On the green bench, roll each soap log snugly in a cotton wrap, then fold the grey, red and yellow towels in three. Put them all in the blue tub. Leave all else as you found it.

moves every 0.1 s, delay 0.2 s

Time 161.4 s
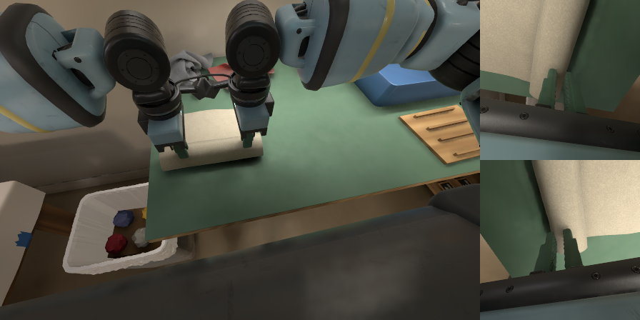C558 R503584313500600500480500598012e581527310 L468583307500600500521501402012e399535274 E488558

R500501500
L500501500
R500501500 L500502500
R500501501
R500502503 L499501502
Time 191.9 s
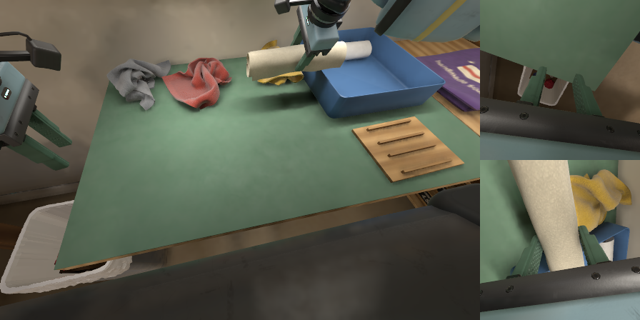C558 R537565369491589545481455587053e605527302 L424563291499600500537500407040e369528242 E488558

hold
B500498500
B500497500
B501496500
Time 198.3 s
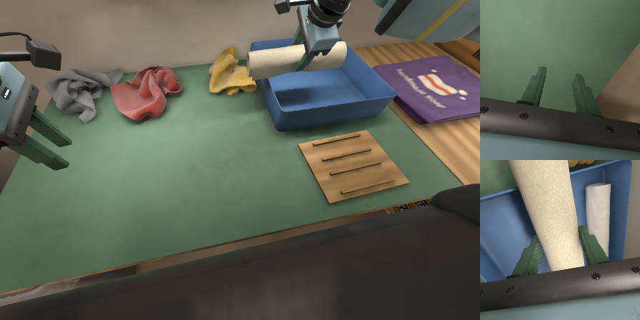C558 R537565369491589545481455587053e606527302 L424563291499600500537500407040e370528242 E488558

B501491500
B501491500
B501491500
B501490500
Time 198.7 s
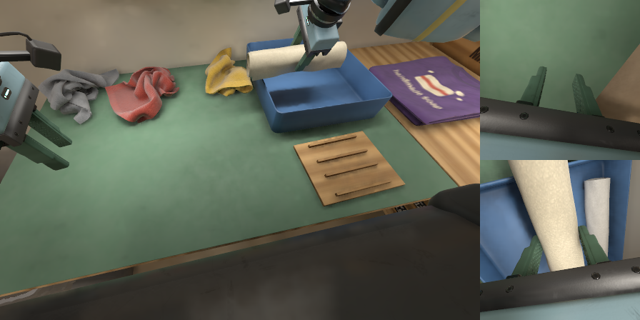C558 R537565369491589545481455587053e606527302 L424563291499600500537500407040e370528242 E488558

B501490500
B501490500
B501489500
B501489500
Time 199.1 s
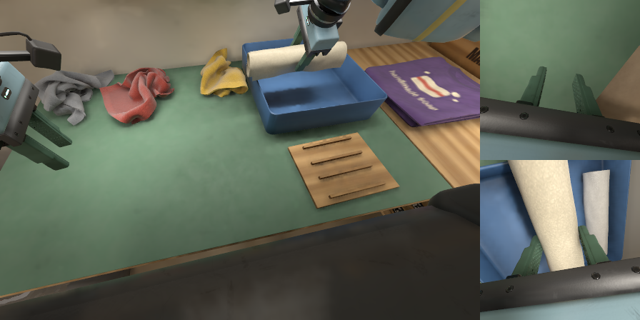C558 R537565369491589545481455587053e606527302 L424563291499600500537500407040e370528242 E488558

B501490500
B501490500
B501490500
B501491500
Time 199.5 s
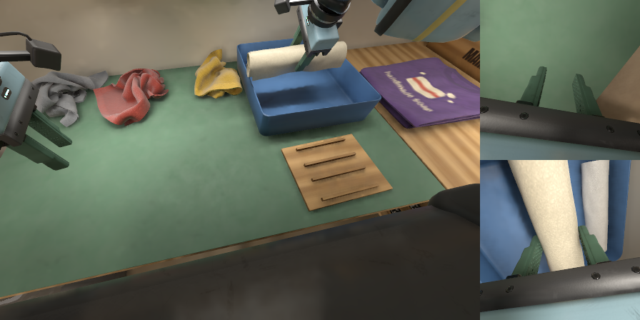C558 R537565369491589545481455587053e606527302 L424563291499600500537500407040e370528242 E488558

B501491500
B501492500
B500493500
B500493500
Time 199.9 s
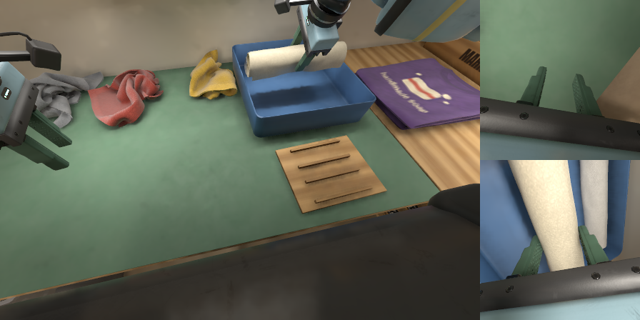C558 R537565369491589545481455587053e606527302 L424563291499600500537500407040e370528242 E488558

B501494500
B501495500
B500496500
B500497500
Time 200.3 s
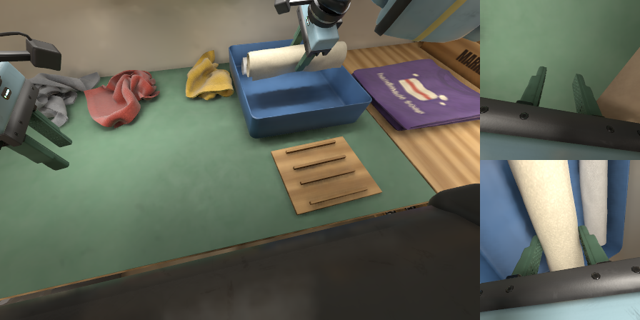C558 R537565369491589545481455587053e605527302 L424563291499600500537500407040e369528242 E488558

hold
B500499500
B500496500
B501492500
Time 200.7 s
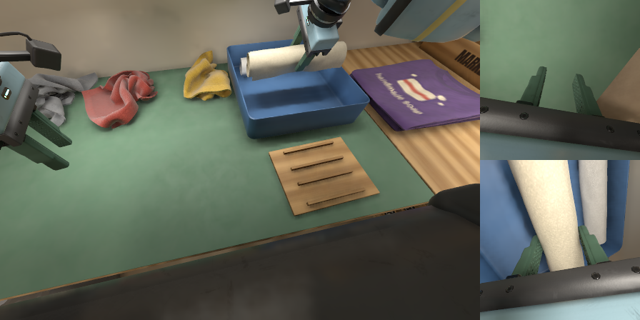C558 R537565369491589545481455587053e605527302 L424563291499600500537500407040e369528242 E488558

R502499500500500501500 B501490500
B501493500
hold
hold
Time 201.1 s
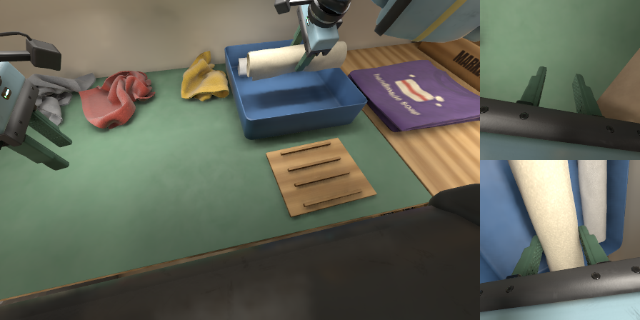C558 R537566369491589544481455587053e605527301 L424563291499600500537500407040e369528242 E488558

hold
hold
hold
hold
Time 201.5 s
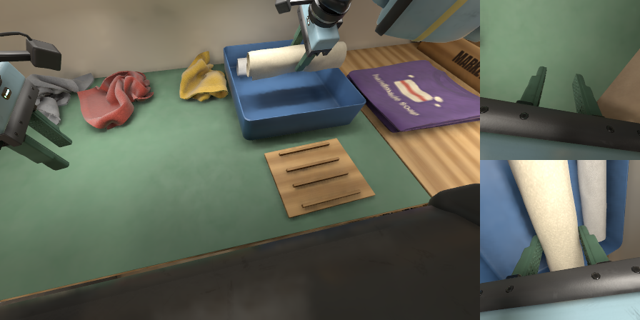C558 R537565369491589544481455587053e605527301 L424563291499600500537500407040e369528242 E488558

hold
R499499504
R498499510
R496500515
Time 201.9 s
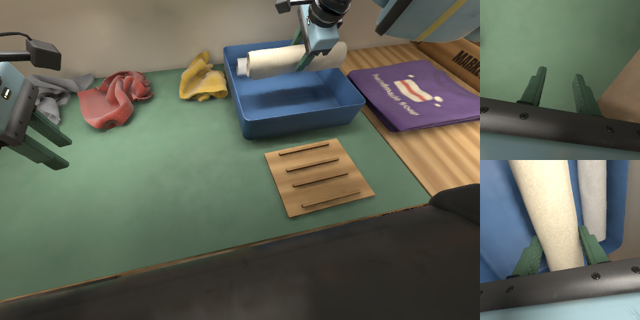C558 R537565370491589544481455587053e605527302 L424563291499600500537500407040e369528242 E488558

R495501518
R495503520
R495505522
R495508523
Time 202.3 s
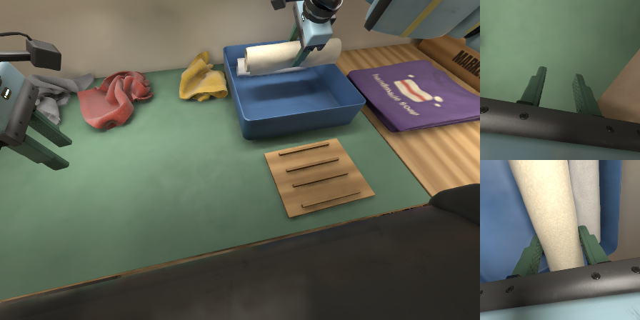C558 R535567378490589544481455587053e599528305 L424563291499600500537500407040e369528242 E488558

R495509523
R495511522
R495513520
R496515518
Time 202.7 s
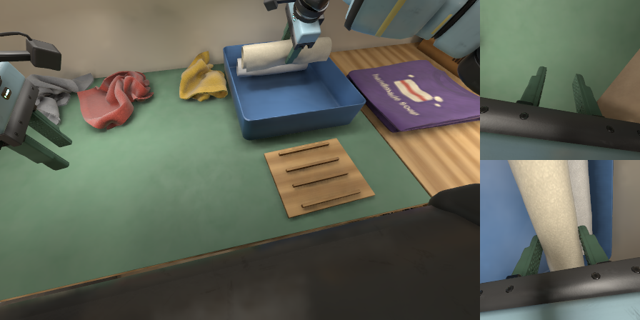C558 R532571388490589544481455587053e591530308 L424563291499600500537500407040e369528242 E488558

R497517515e485504505
R498520511
R498521507
R500522501
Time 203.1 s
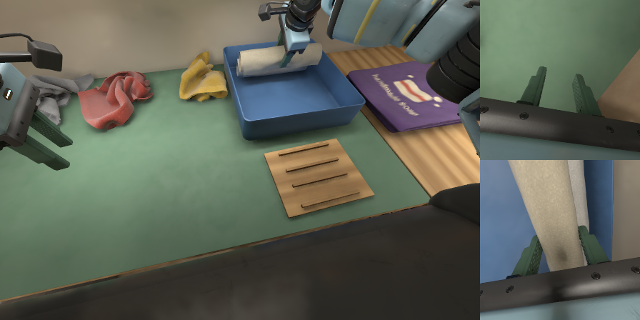C558 R531580395490589544481455587053e585534310 L424564291499600500537500407040e369528242 E488558

R500518498
R501513494
R501509493
R502504495
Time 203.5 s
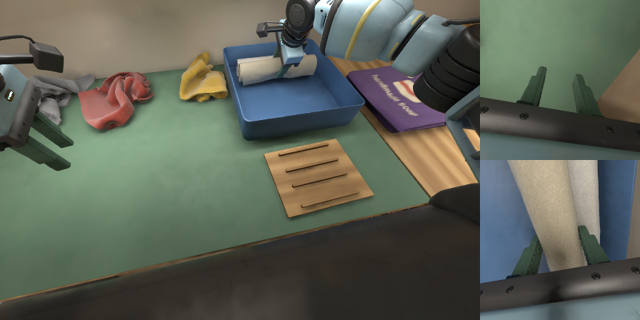C558 R531589394490589544481455587053e585538310 L424564291499600500537500407040e369528242 E488558

hold
hold
R499498500
hold
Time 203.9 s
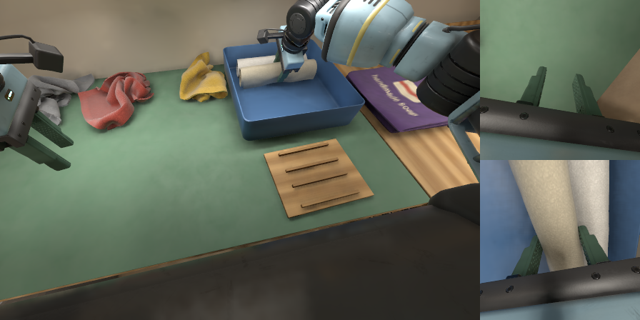C558 R531590393490589544481455587053e587539310 L424564291499600500537500407040e369528242 E488558

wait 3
R500499499
R500500499
R500501499
R500501498
R501501498
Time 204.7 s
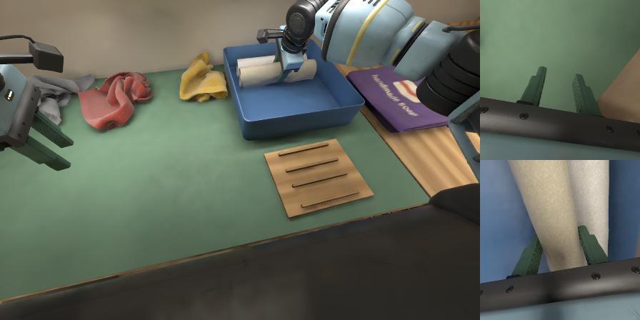C558 R531590393490589544481455587053e587539310 L424564291499600500537500407040e369528242 E488558

R501501498
R500501499
R500501499
R500501498
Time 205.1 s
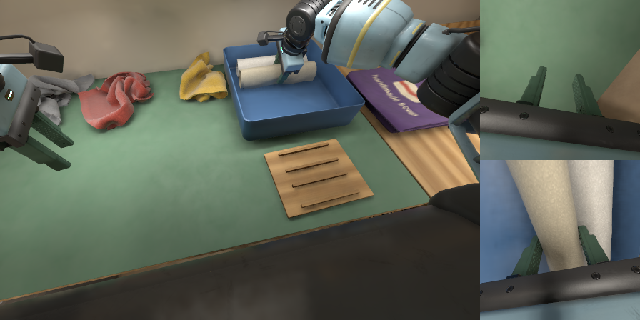C558 R531591392490589544481455587053e587540309 L424564291499600500537500407040e369528242 E488558

R501501498
R501501498
R500501498
R500501498
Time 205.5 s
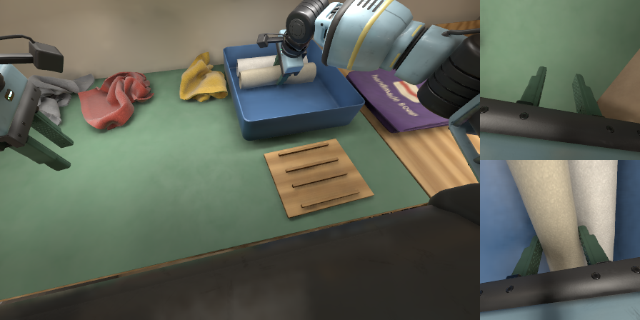C558 R532592392490589544481455587053e588540309 L424564291499600500537500407040e369528242 E488558

R501502499
R501502499
R500499500
hold
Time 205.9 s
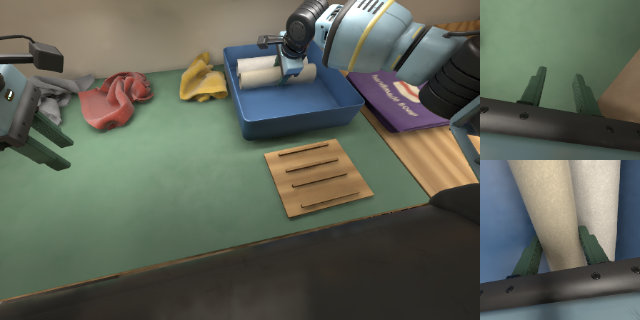C558 R532593392490589545481454587053e589540309 L424564291499600500537500407040e369528242 E488558

hold
hold
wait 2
R500500500500500500510
hold
